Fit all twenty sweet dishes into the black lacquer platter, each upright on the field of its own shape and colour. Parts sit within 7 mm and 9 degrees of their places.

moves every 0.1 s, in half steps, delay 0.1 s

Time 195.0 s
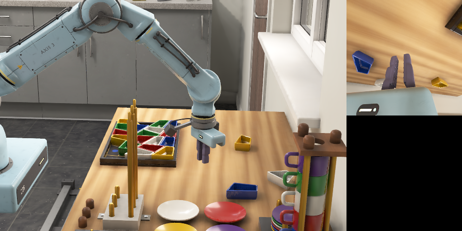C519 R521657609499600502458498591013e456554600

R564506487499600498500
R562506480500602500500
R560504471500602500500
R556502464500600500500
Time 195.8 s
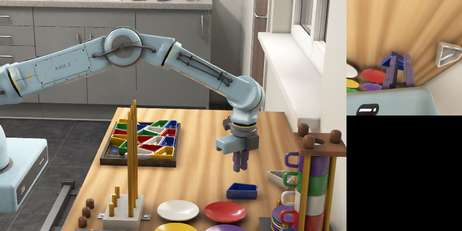C519 R546658595500600500589500546013e469579606

R536510437500584500500
R527510447500568500500
R516508465502542501500
R507506481500520500500
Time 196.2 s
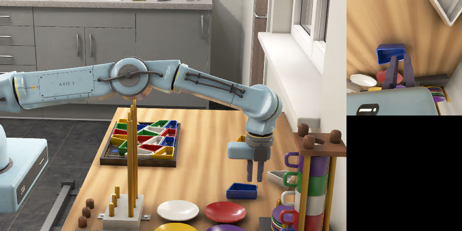C519 R554660583499600500599501490013e474597597

R504502493500508500500
R502500499
hold
hold
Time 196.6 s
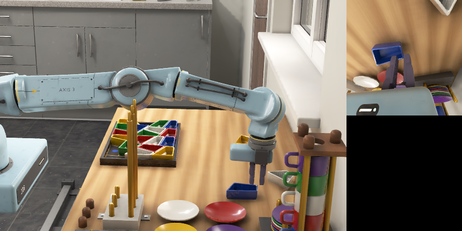C519 R554661581499600501599501484013e475602593

R500510500
R498520499
R498526499
R500524500
